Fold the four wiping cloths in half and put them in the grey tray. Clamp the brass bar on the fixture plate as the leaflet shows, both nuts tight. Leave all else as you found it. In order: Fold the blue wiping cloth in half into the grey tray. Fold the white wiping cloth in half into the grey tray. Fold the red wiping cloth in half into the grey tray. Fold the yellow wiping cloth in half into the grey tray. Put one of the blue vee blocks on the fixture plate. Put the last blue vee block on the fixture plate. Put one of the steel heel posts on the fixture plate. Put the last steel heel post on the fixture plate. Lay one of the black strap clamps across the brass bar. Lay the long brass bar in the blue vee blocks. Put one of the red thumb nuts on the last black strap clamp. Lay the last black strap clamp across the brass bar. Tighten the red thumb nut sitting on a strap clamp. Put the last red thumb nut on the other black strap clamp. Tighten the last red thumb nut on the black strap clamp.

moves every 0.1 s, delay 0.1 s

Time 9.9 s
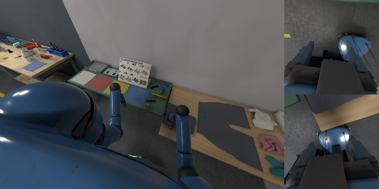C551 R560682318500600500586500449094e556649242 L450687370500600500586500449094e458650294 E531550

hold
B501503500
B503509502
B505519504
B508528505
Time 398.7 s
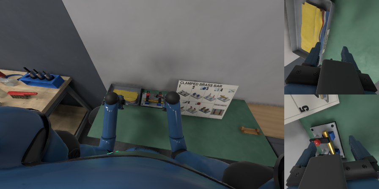C555 R546661339506592538476538411092e553651251 L462663341505593537495537407058e450653253 E509554

R503500486502499499500
R501500494
hold
hold
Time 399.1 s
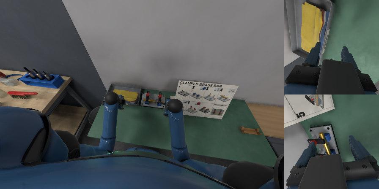C555 R547661332506590542478542412092e555653242 L462663341505593537495537407058e450653253 E509554

hold
hold
hold
hold
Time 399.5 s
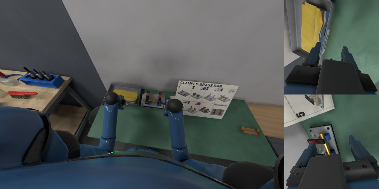C555 R547661332506591542478542412092e555653242 L462663341505593537495537407058e450653253 E509554

hold
hold
hold
hold
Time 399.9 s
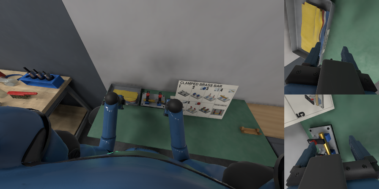C555 R547661332506591542478542412092e555653242 L462663341505593537495537407058e450653253 E509554

hold
hold
hold
hold
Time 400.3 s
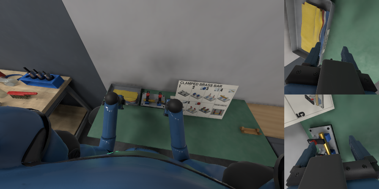C555 R547661332506591542478542412092e555653242 L462663341505593537495537407058e450653253 E509554

done
